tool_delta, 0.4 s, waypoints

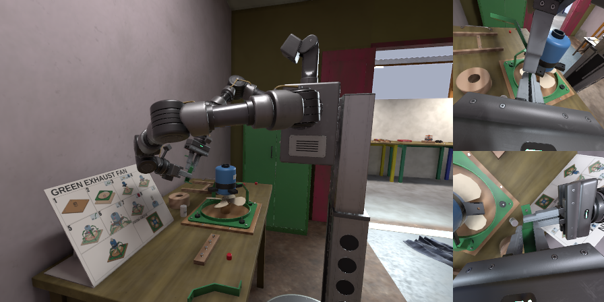R -161 215 958, -30 91 -30, -65 -42 -63, 21. L -170 245 941, 65 43 63, 70 -1 -71, 3. Base. Camera 459, 0 14 99, 100 0 0

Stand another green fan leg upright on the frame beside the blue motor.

R500500500500500500479 L500500500500500500518 B500500500
